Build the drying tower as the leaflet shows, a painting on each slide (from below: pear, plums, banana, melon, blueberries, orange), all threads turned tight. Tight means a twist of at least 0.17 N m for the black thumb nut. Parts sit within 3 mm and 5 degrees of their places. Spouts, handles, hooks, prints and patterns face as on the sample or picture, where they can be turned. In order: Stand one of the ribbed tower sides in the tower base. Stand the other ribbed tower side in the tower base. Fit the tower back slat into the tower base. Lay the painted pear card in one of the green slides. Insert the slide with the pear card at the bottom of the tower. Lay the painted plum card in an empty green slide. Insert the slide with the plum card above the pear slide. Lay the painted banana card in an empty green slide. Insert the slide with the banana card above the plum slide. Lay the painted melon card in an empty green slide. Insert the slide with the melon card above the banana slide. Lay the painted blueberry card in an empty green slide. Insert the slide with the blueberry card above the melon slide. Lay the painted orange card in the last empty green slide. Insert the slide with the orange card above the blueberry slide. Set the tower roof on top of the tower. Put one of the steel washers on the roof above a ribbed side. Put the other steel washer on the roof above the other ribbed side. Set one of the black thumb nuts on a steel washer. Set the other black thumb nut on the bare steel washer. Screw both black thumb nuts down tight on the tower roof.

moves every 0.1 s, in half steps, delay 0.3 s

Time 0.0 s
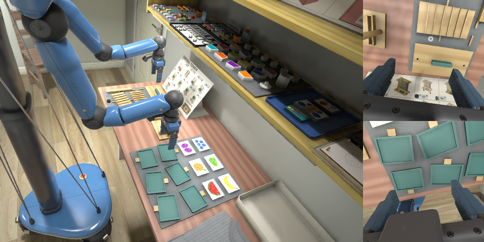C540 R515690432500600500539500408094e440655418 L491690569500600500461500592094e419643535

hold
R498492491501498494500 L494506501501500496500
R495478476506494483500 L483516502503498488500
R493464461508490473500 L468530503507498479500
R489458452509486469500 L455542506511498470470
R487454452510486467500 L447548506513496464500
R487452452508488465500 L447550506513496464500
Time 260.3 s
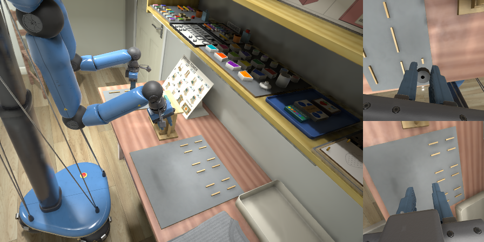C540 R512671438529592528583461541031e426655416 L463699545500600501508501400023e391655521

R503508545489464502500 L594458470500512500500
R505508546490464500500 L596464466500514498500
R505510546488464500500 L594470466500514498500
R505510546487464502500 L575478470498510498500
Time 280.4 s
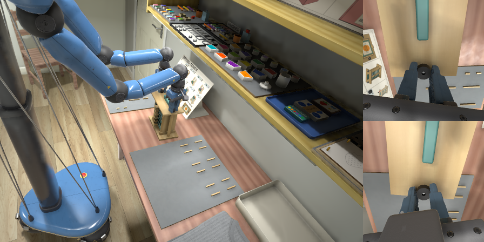C540 R521690489500600500587500550024e455640444 L502690532500600500400500496023e424641522

R500500500500602500500 L498500500500602500500
R500500500500602500500 L498500500500602500500
R500498500500602500500 L498500500500602500500
R500498500500602500500 L498500500500602500500
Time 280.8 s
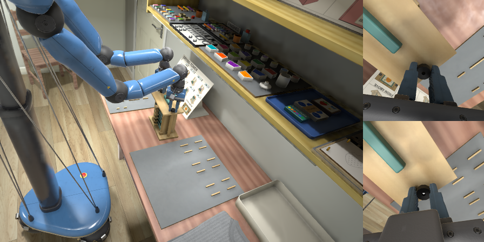C540 R520690489500600500597500475024e455640444 L503690532500600500426500567023e424641522

R502498500500602500500 L498498500500602500500
R502498500500602500500 L498498500500602500500
R502498498500602500500 L498498500500602500500
R502498498500602500500 L498498500500602500500
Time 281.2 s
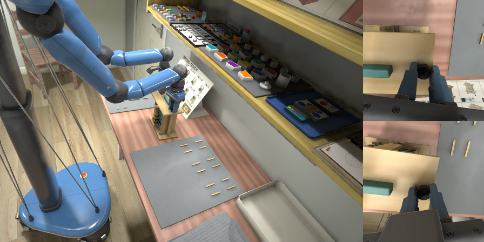C540 R520690489500600500542500409024e455640444 L503690532500600500505500600023e424641522

R502498498500602500500 L498498500500602500500
R500498498500604500500 L500498500500602500500
R500498498500604500500 L500498500500602500500
R500498498500602500500 L500498500500602500500
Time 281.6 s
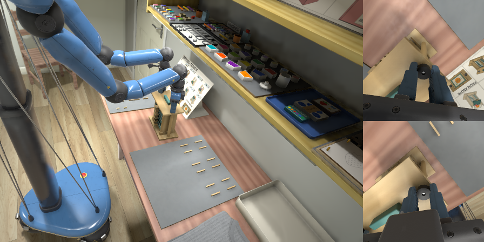C540 R520690489500600500466500406024e455640444 L502690532500600500574500568023e424641522

R500498498500602500500 L500498500500602498500
R500498498500602500500 L500498500500604498500
R500498498500602500500 L500498500500602498500
R500498498500602500500 L500498500500602498500
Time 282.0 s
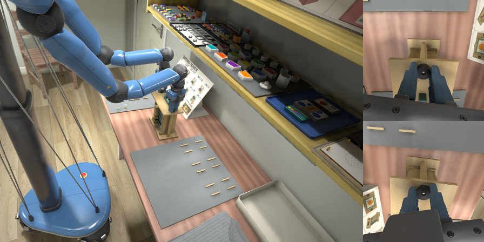C540 R520690489500600500409500458024e455640444 L502690532499600500600501496023e424641522

R500498498500602500500 L500498500500602500500
R500498498500602500500 L500498500500602500500
R500498498500602500500 L500498500500602500500
R498498498500580500500 L500498500498580500500
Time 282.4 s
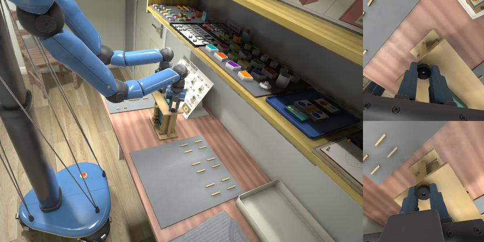C540 R521690489500600500406500534024e455640444 L502690532500600500568501426023e424641522

R498498498500538500500 L500498500498538500500
hold
hold
R498498498500500500510 L500498500500500500510
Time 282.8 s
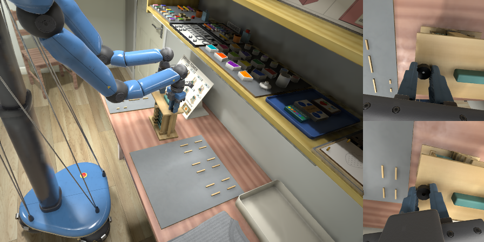C540 R521690489500600500431500572024e455640444 L502690532500600500528500404023e424641522

R498498498500500500505 L500498500500500500505
hold
hold
hold
hold
